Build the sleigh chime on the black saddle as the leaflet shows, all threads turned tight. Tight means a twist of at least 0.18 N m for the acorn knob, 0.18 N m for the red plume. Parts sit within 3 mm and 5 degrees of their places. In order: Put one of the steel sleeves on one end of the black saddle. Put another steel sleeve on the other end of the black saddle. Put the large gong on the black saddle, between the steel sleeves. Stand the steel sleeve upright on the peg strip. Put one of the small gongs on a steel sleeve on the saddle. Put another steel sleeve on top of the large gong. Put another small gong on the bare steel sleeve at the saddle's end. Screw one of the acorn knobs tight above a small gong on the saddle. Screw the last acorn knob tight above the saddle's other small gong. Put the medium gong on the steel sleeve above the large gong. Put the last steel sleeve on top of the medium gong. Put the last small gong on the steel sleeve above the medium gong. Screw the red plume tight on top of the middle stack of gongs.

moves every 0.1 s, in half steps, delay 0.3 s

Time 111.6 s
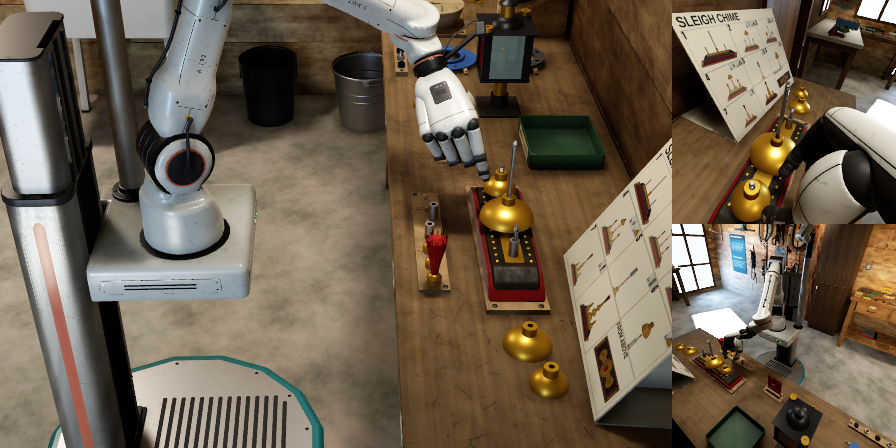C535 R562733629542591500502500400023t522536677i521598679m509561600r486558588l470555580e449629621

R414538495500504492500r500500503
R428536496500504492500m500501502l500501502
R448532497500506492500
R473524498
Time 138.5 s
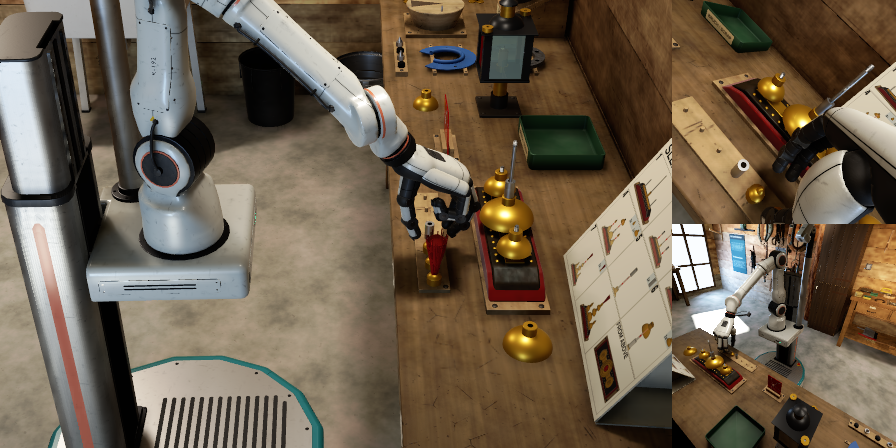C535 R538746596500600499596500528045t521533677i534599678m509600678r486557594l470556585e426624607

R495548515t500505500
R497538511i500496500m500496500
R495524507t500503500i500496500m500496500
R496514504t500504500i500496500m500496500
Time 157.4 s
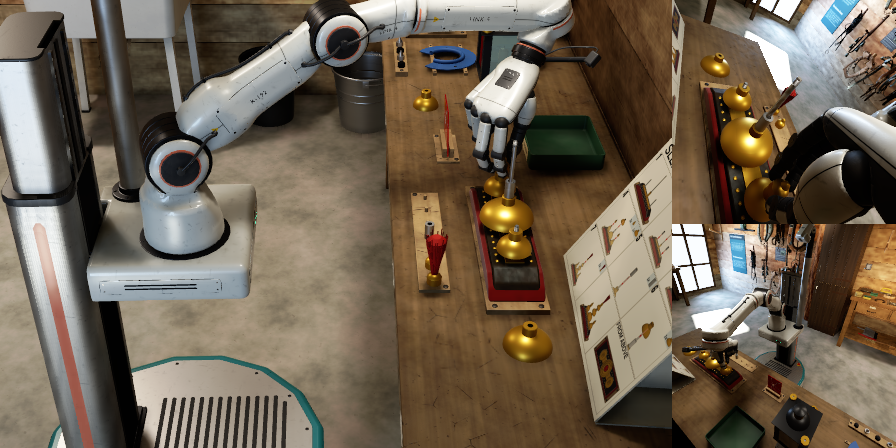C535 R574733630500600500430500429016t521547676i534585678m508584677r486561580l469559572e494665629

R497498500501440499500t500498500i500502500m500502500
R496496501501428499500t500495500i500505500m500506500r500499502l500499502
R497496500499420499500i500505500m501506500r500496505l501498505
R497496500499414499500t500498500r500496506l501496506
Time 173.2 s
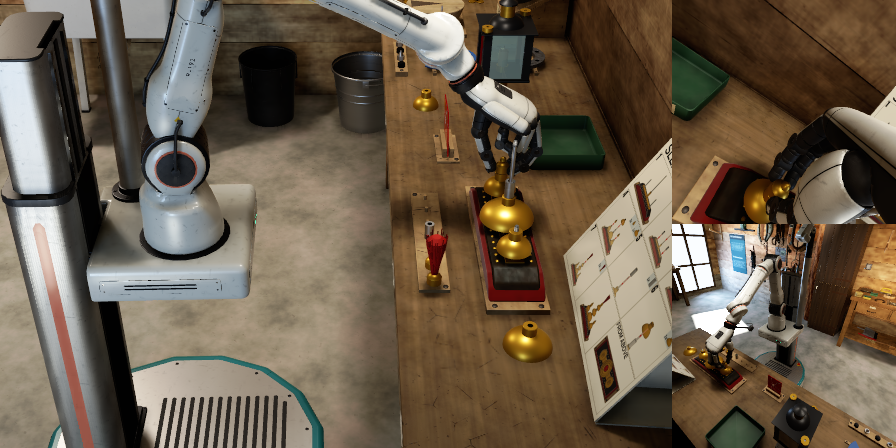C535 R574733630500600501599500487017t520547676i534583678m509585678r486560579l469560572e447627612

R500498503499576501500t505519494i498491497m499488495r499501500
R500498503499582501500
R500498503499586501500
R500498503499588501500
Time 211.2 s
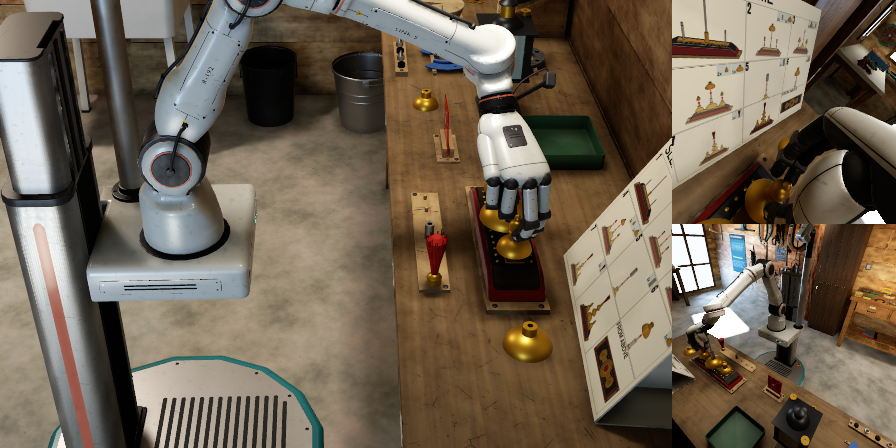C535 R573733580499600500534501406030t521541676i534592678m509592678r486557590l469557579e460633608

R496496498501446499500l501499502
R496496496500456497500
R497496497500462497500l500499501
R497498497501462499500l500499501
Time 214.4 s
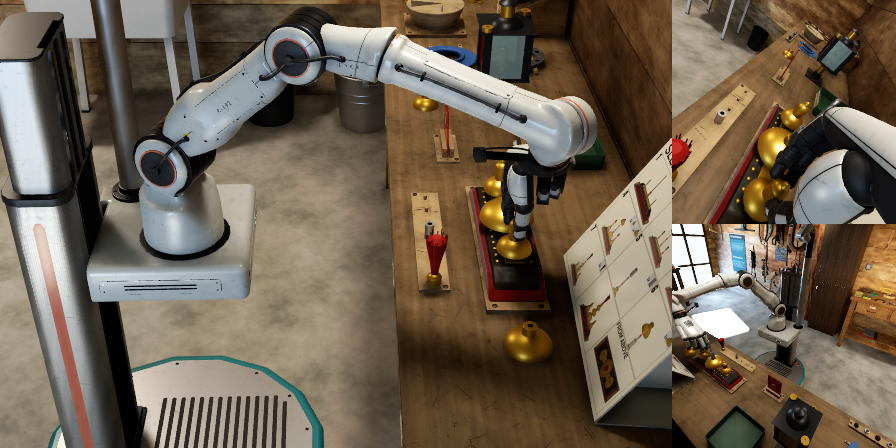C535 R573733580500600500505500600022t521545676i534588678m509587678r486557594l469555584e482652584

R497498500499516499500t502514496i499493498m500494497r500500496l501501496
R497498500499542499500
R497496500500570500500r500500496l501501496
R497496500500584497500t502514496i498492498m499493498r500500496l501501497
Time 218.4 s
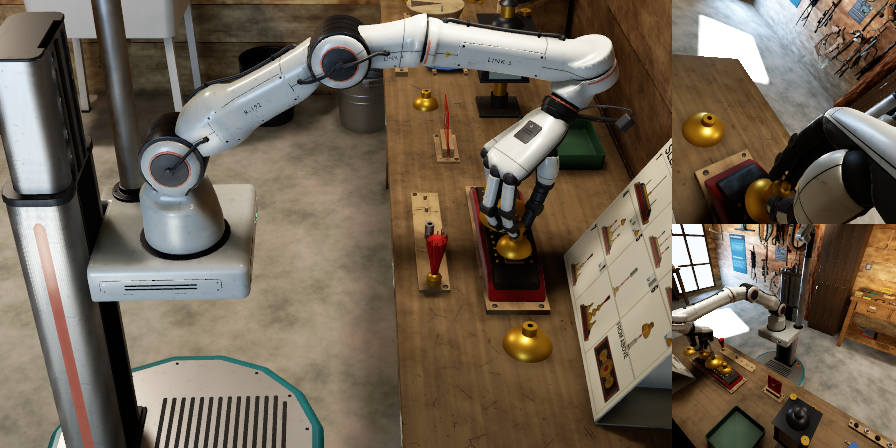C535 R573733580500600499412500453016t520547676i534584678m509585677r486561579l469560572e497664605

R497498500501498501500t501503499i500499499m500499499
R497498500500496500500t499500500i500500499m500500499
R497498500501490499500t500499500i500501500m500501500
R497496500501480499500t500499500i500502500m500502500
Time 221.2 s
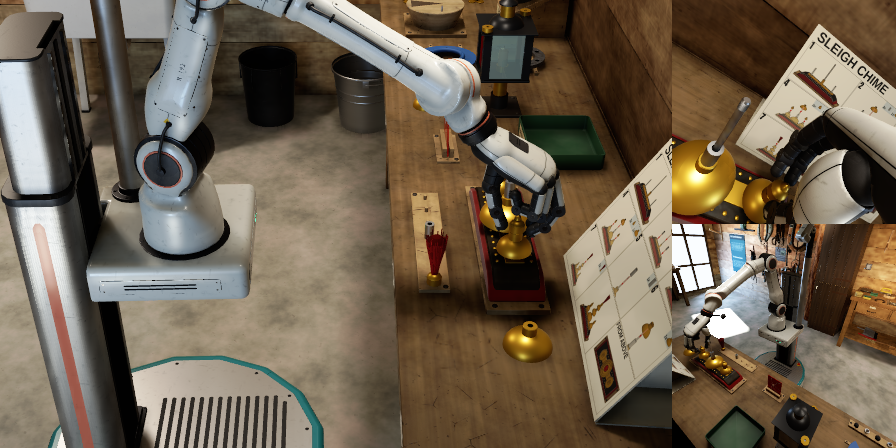C535 R573733580500600499599500486030t521541677i534592678m509592677r486557594l470556585e447628602

R499498499503456500500
R499498499503448500500
R499500501503436500500
R500500500503428500500
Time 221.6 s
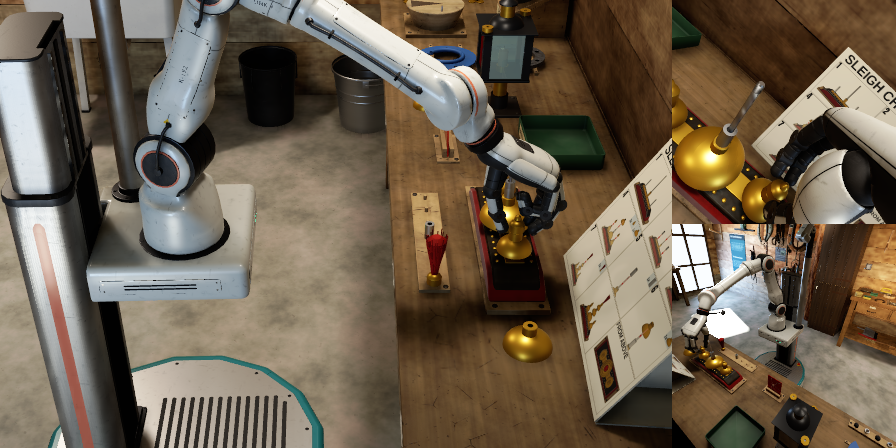C535 R573733580500600499598500517030t521541677i534592678m509592677r486557594l470556585e450629599

R499500499501424501500
R499500499501418501500
R499500501503416503500
R497500500503420503500
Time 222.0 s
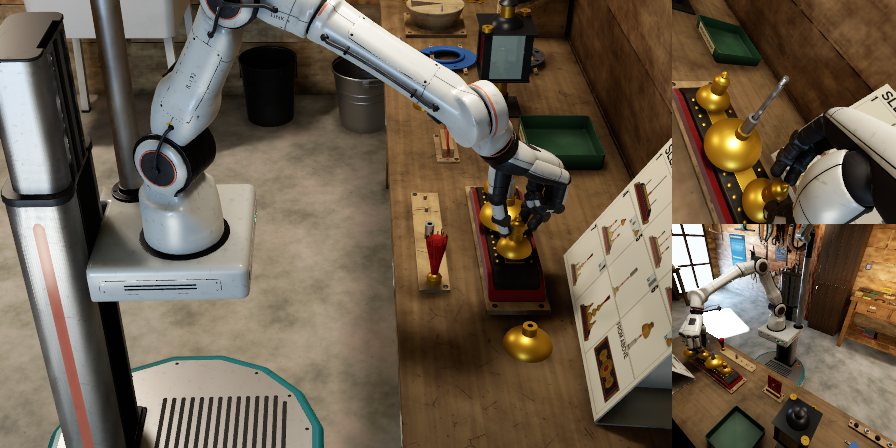C535 R573733580501600499581500559030t521541677i534592678m509592677r486557594l470556585e459633593

R497500500503434503500
R497498500501452504500
R499500501501476504500
R499500501
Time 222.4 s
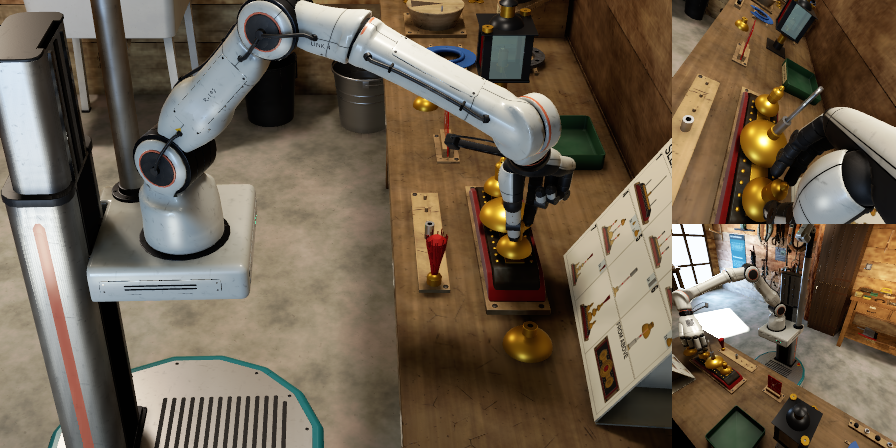C535 R573733580501600499533500595030t521541677i534592678m509592677r486557594l470556585e474644586

hold
hold
Rt500504500i500498501m500497501
R497498500500502500500t500505500i500496501m500496501
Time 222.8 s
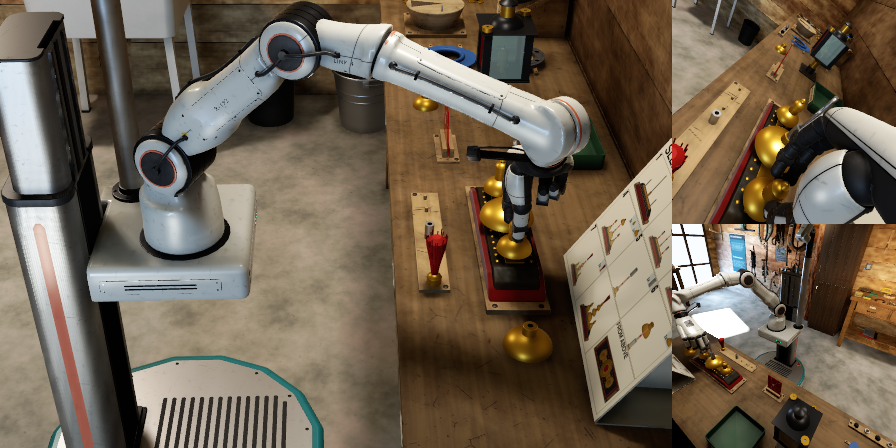C535 R573733580500600500511500599030t521541677i534592678m509592677r486557594l470556585e480650584

R497498500500504500500t500505500i500495500m500495500
R499498501500504500500t500505500i500493500m500494500
R499498501500504500500t500502500i500494500m500494500
R499498501499504499500i499499500m500499500
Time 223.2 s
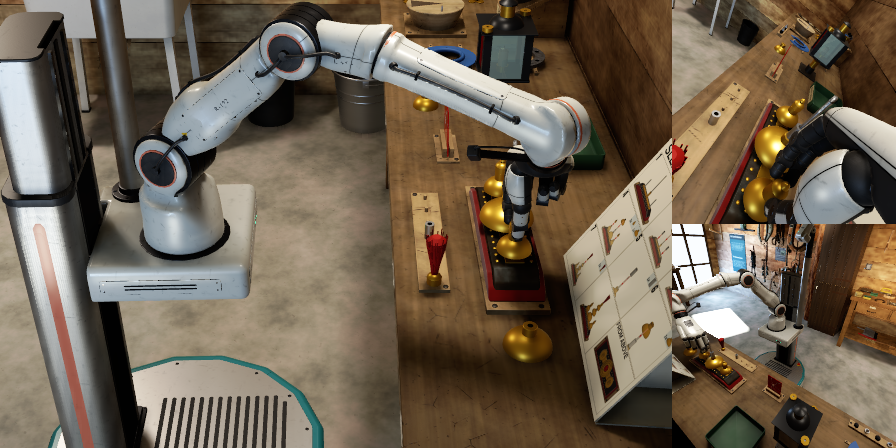C535 R573733580500600500512500599023t521545677i534589679m509589678r486557594l470556585e480650584

R497498500499508499500t501509497i499497498m500497498r500500498l500500499
R497498500500516500500t501517495i498493497m500494496r500500496l500500496
R499498501500542500500t502519494i498492497m500492496r500500496l501501496
R499496501500570500500t502517495r500500496l501501496
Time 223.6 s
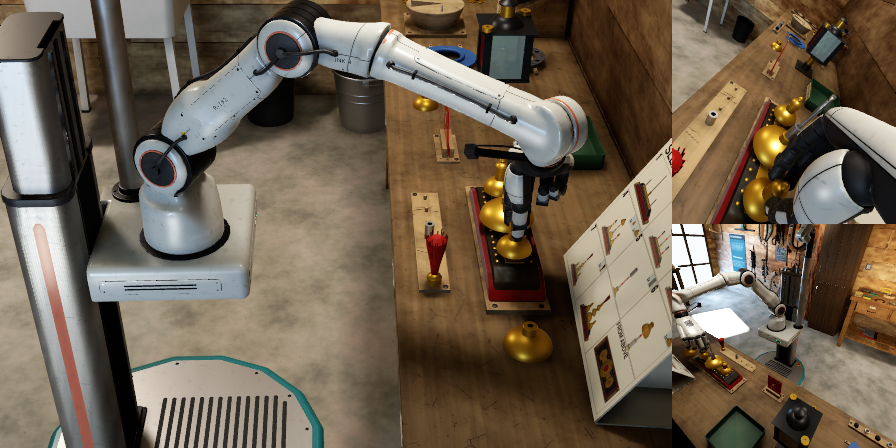C535 R573733580500600500516500599019t521546677i534585679m509586679r486557594l470556584e479649584

R499496501500582497500t502518494i498491497r500500496l501501496
R499496501499584496500t502520494i499490497m499492497r500500496
R499496501499582496500r500501496l500501497
R499496501499578496500r500501496l500501497
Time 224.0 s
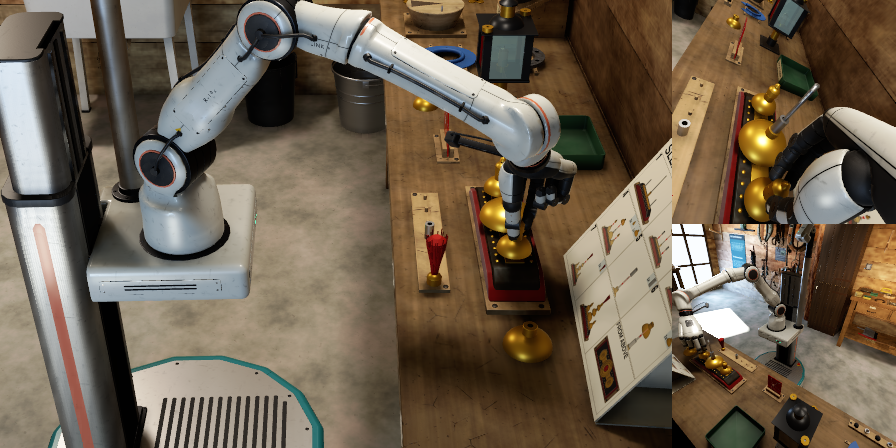C535 R573733580498600500551501586016t521548676i533585678m509585677r486557589l470557580e472642587

R499496501497568497500r500501496l500501497
R499496501497558497500
R499496501499552499500t503520494r499502498l500501498
R499496501499548499500
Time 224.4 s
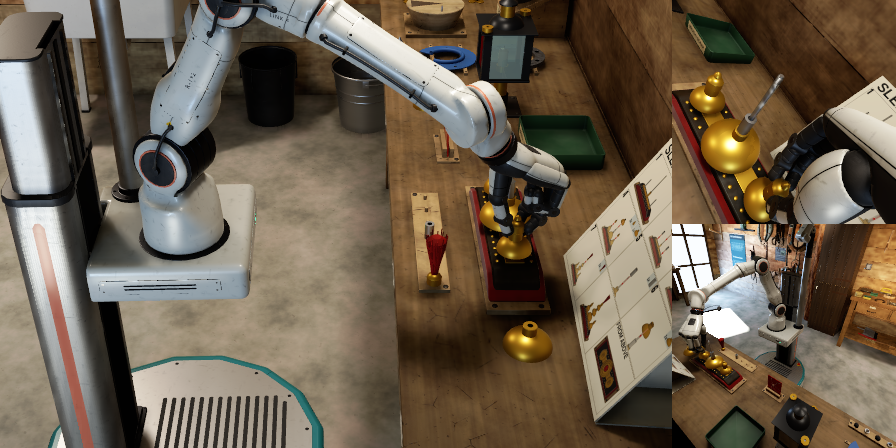C535 R572733580499600501591500542015t521548676i535584678m508584677r486557583l470558575e457632594

R500496503497542500500
R501496501497538500500r500502498
R501496501497536500500
R500496503499536499500
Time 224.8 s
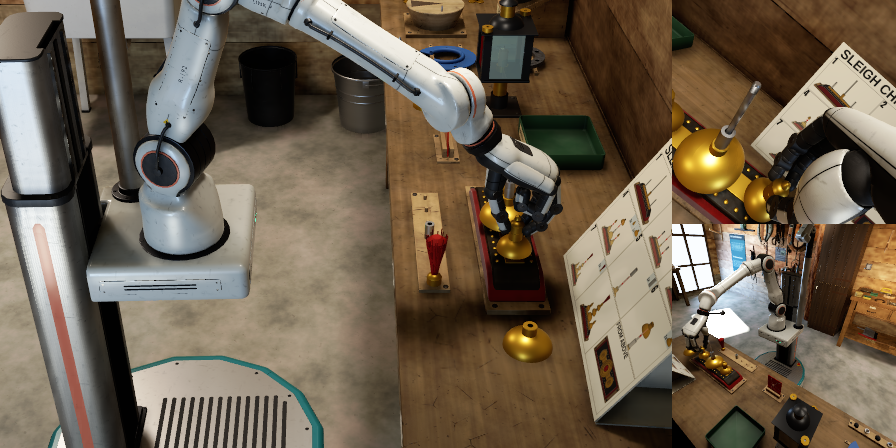C535 R572733580499600501600501505015t521548676i535584678m508585677r486559581l469559573e449629600

R501496501499536499500
R501496501497536500500
R501496501497536500500
R501496501499536501500
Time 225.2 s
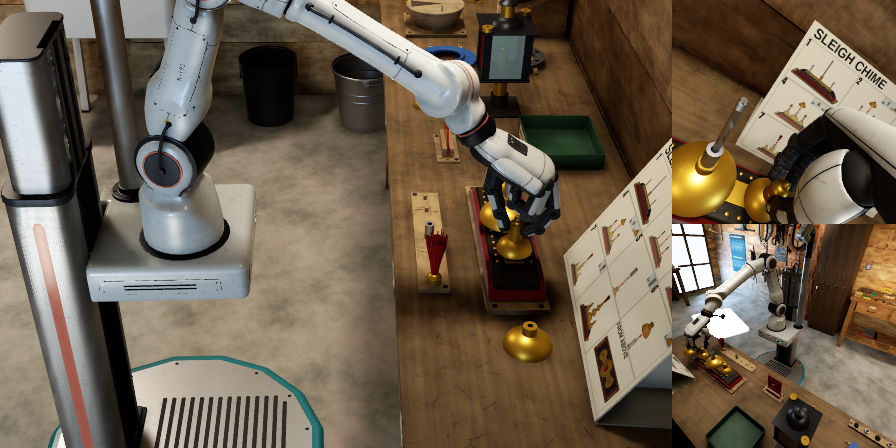C535 R572733580500600501597500477015t520548676i535584678m508585678r486561579l469559573e447628602

R501496501499540501500
R501496501499548501500
R501496501497558500500
R501496501497568500500t505520494
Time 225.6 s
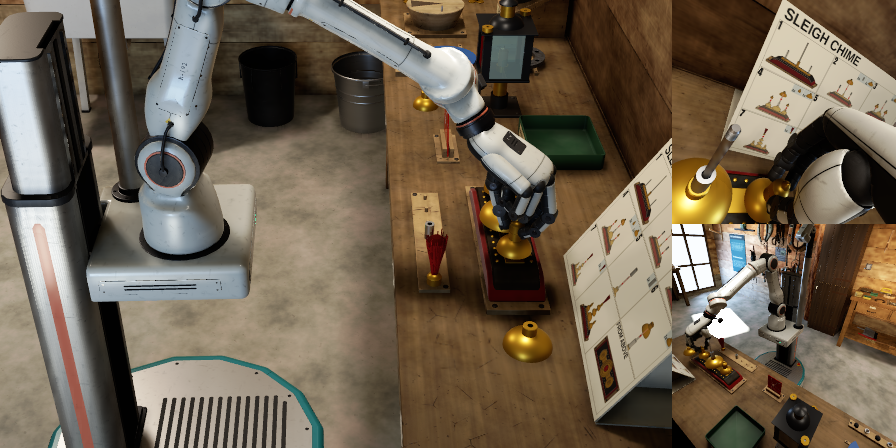C535 R572733580500600501587501451015t520548676i535584678m508585678r486561579l469559573e447628604

R501496501499578501500
R503496500499584501500
R503496500499586501500
R501496499500586503500
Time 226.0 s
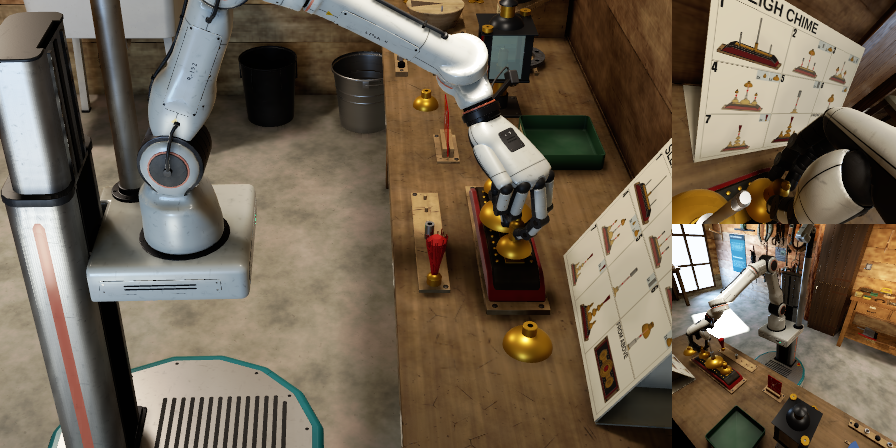C535 R572733580501600501556500417015t520549676i535584678m508585678r486561579l469559573e452629607

R501496499500586503500
R501496499500584503500
R500498497500584503500
R500498497500584503500
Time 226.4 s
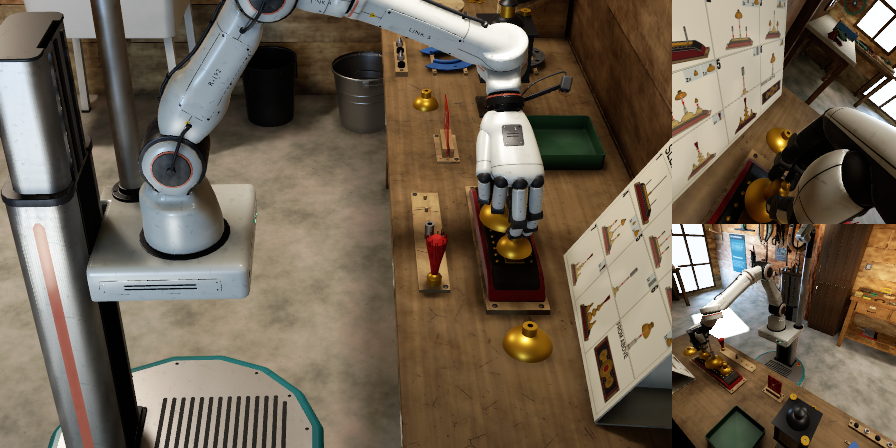C535 R573733580501600500495501400015t521548677i535584678m508585678r486561579l469559573e467636610

R500498497501582501500
R500498497501574501500i497490497
R497498497501560501500
R497498497503542500500
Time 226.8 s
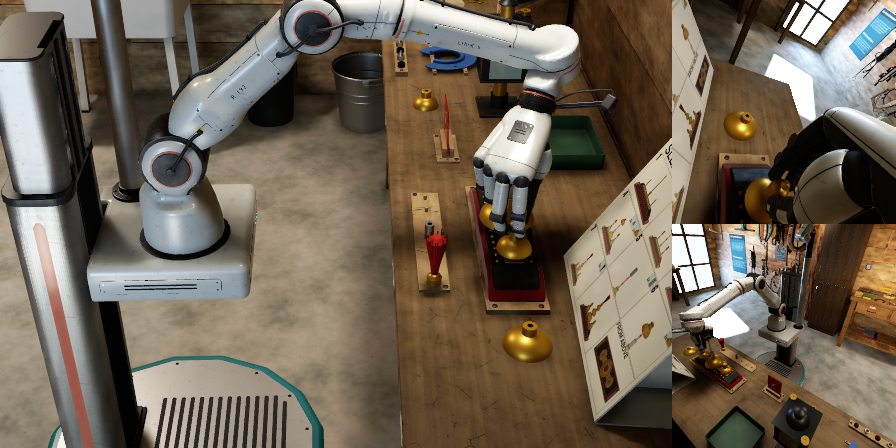C535 R573733580501600499437500422015t521549677i535584678m508585678r486561579l469559573e485650609

R497498497503522500500
hold
hold
Rt503517495i498491497m500494498
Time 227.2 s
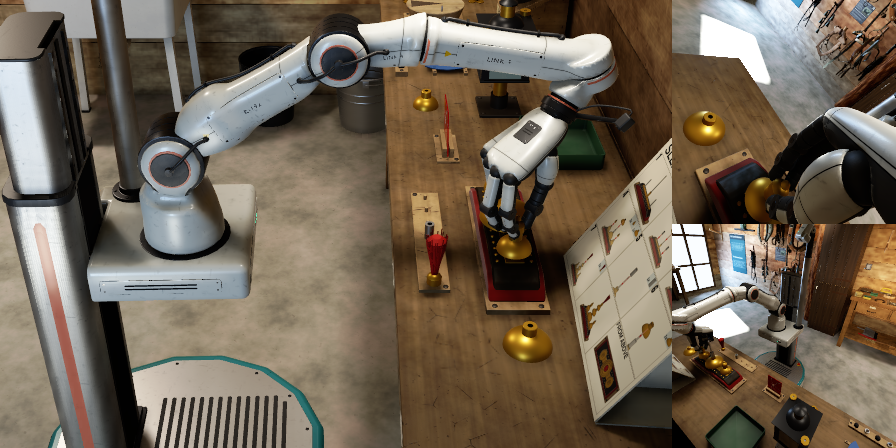C535 R573733580500600500412500452015t521548677i534585678m508585678r486561579l469559573e496663605

R499498499500496500500t501507498i499496499m500497499
R499498499500490500500t500499500i500501500m500501500
R497498500500480500500t500499500i500501500m500501500
R497498500500458500500t500499500i500502500m500502500
R497498500500438500500t500498500i500502500m500502500
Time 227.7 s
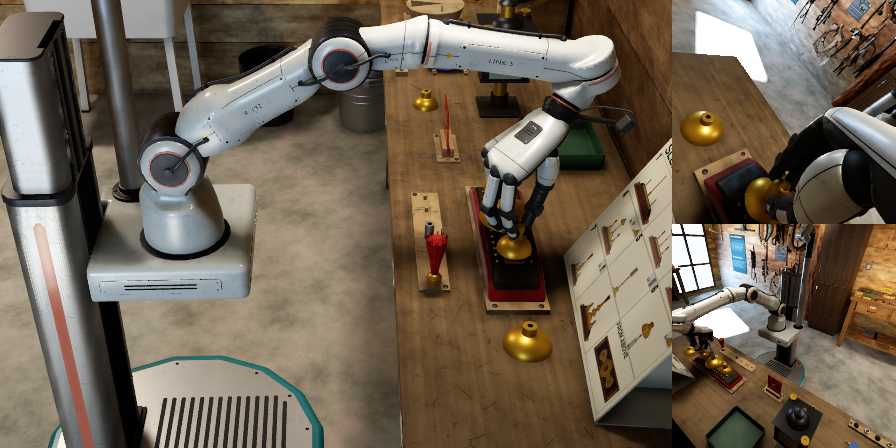C535 R573733580500600500412500452016t521548677i534585678m508585678r486561579l469559573e497664605

R499496501500426497500t500496500i500505500m500505500r500500501l500500501
R497496503500416497500t500495500i500505500m500507500r500496504l501498505
R497496503499412499500m501505500r500497509l500498504
R497496503499412499500m501501500r500499506l501498508
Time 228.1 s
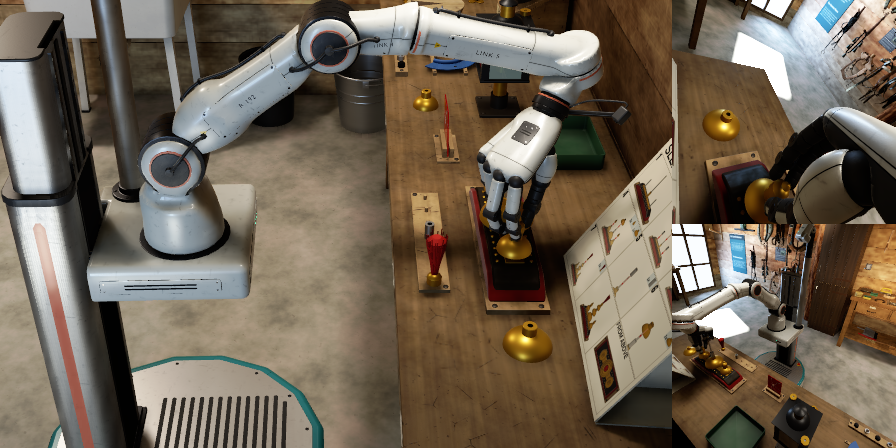C535 R573733580499600500430499429021t522545677i534587678m508587678r486561579l469559573e491656608

R496496501499412499500t500500499r500500504
R496496501499412499500r500500503l501499506
R496496501500412497500r500500503l500500503
R496496498500412497500r500500503l500500502
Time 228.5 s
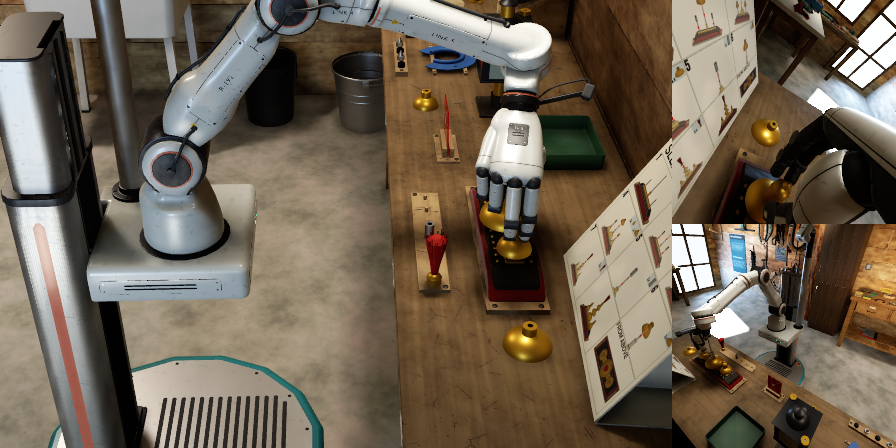C535 R573734580499600500487500401031t521540677i534592678m509593678r486558587l469557578e474640610

R496496498500418497500r500500503
R496496498500426497500
R496496498501434499500t500500501r500500502
R496496496501446499500
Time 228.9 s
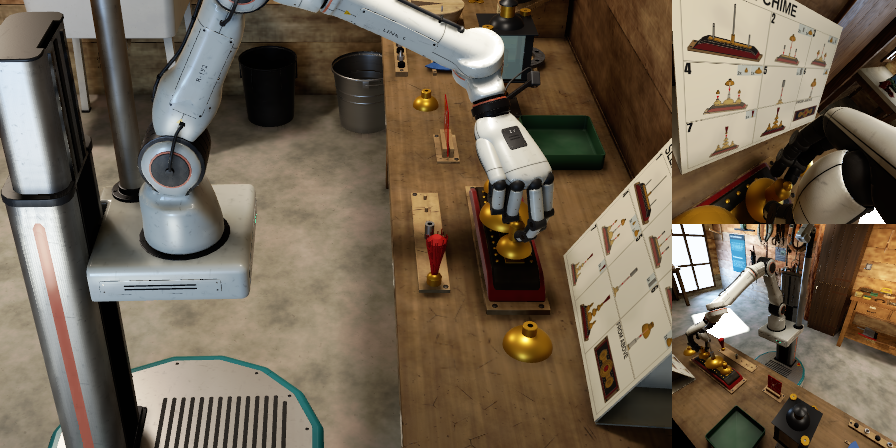C535 R573734580499600500551500414031t521541676i534592678m509592678r486558591l469556584e456631608

R496496496500456497500
R497496497500462497500
R497496497501464499500
R499498496501464499500
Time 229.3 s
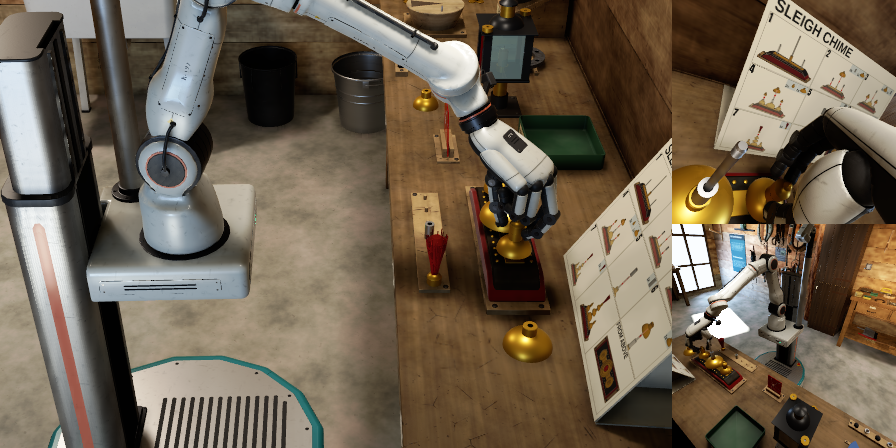C535 R572734581499600500586501448031t521540677i534592678m509592678r486557594l469556584e448628605

R500498497501464499500
R499498499501464499500
R497498497500462500500
R497498497501464501500
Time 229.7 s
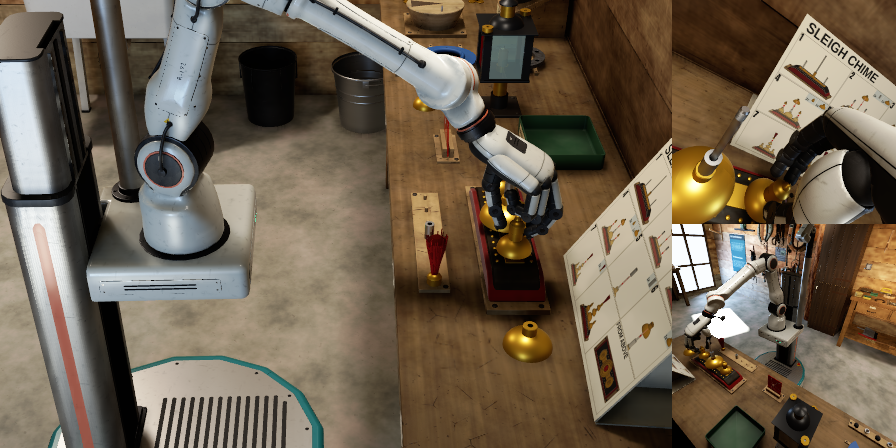C535 R572733580500600499597500474031t521541677i534592678m509592678r486557594l469556584e446627603

R499500499503460500500
R500498500503454500500
R499498499503452500500
R499498499501448499500
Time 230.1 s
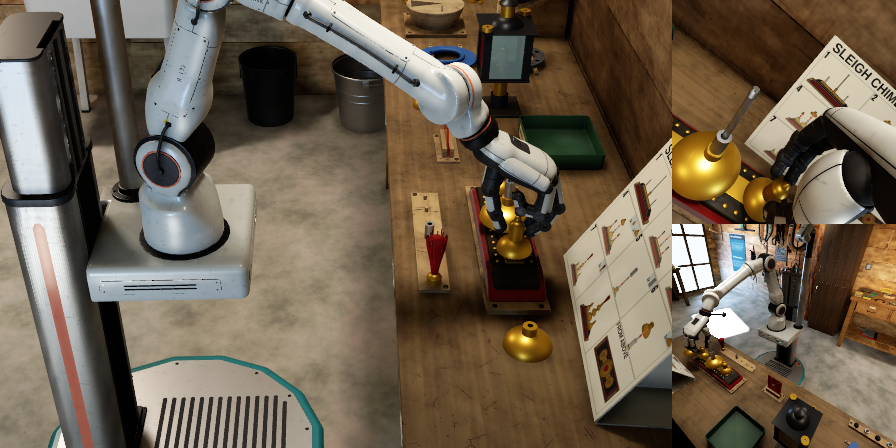C535 R572733580499600499600501502031t521541677i534592678m509592678r486557594l469556584e448628601

R499500499503438500500
R500500500501430501500
R500500500501420501500
R499498499501414501500
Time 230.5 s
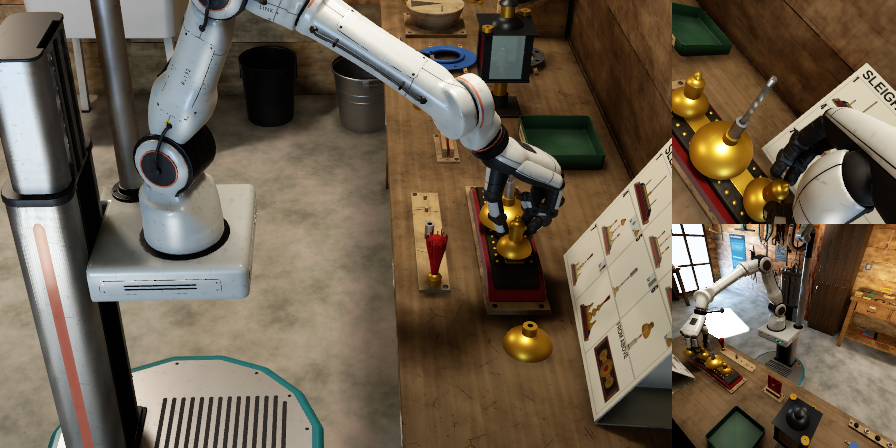C535 R572733580500600499593500537031t521541677i534592678m509592678r486557594l469556584e453630597

R499498499503412503500
R499500499503414503500
R500502500501424504500
R499500501501442504500
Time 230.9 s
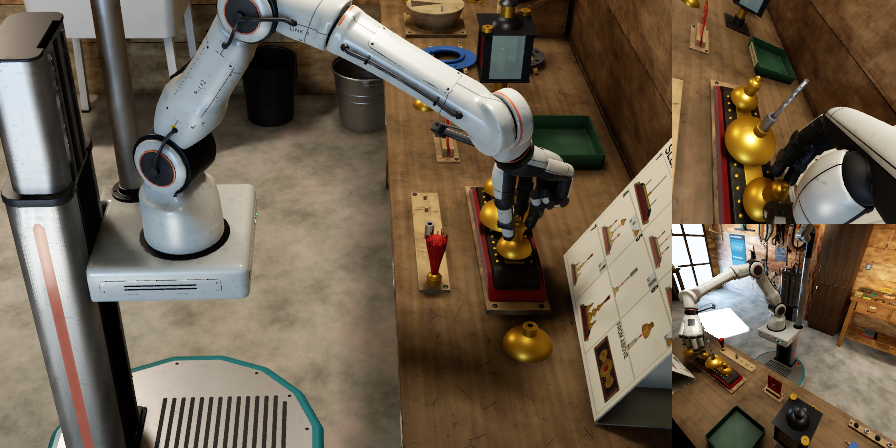C535 R573733580501600498557501582031t521541677i534592678m509592678r486557594l469556584e466638589

R497498503501464504500
hold
hold
hold
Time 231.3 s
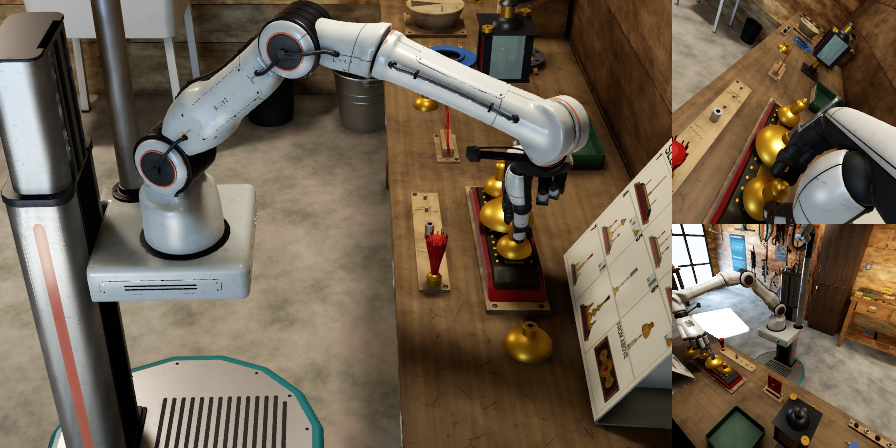C535 R573733580502600499505501600031t521541677i534592678m509592678r486557594l469556584e481650584

hold
hold
Rt500505500i500494500m500496500
R497498500500502500500t500506500i500493500m500495500
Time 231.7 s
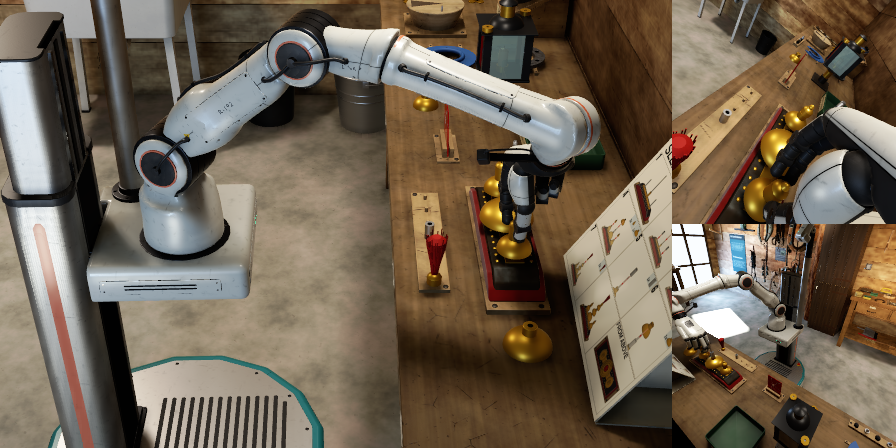C535 R573733580500600500499500600031t521541677i534592678m509592678r486557594l469556584e483653584

R499498499500504500500t500506499i500493499m500495500
R499498499500504500500t500506499i500493499m500495500
R499498501500504500500t500502500i500498500m500499500
R499498501500504500500t501512497i498494498m499495498r500500498l501500498
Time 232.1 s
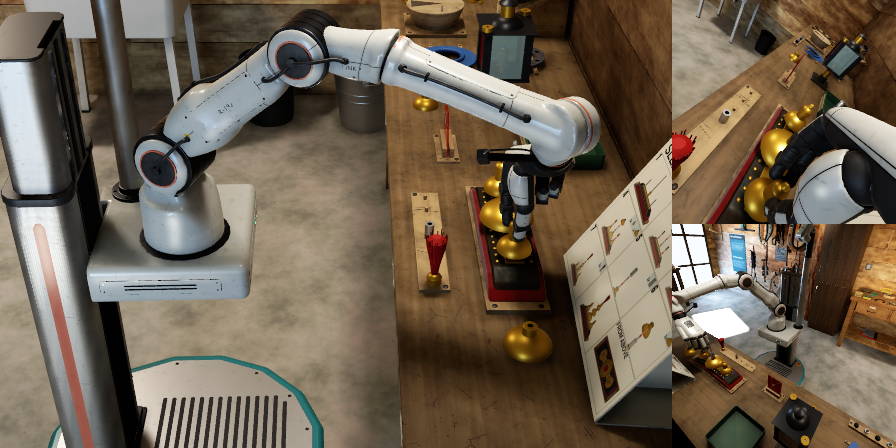C535 R573733580500600500501500600021t521545677i534586679m509588678r486557594l469556584e483653584

R497498500500508500500t502523492i497489496m499490495r500500496l501500496
R497498500500516500500t503530489i497486495m499487494r500500496
R499498501500542497500r500500496l501501496
R499496501500570497500t504529490i497485495m500487495r499500496l501501496
